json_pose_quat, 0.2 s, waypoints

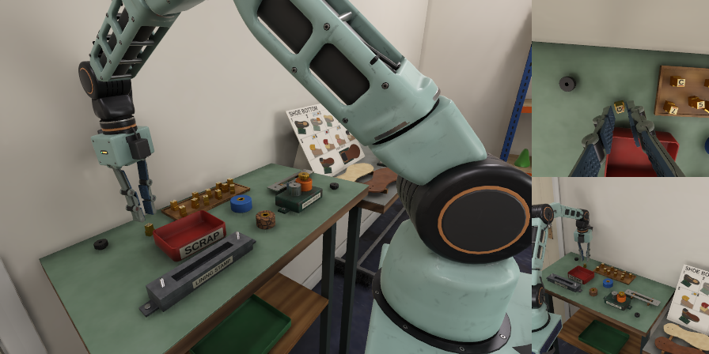R 600 -25 66, 0 -4 -100, 8 -100 4, 22. Base. Camera 92 330 343, 44 -82 -36, -89 -45 -5
{"arm": {"position": [0.600, -0.025, 0.066], "rotation": [0.021, 0.999, 0.038, -0.002], "gripper": 0.022}, "base": [0.000, 0.000, 0.000]}

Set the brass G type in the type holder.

{"arm": {"position": [0.600, -0.024, 0.060], "rotation": [0.002, 1.000, 0.004, 0.001]}}
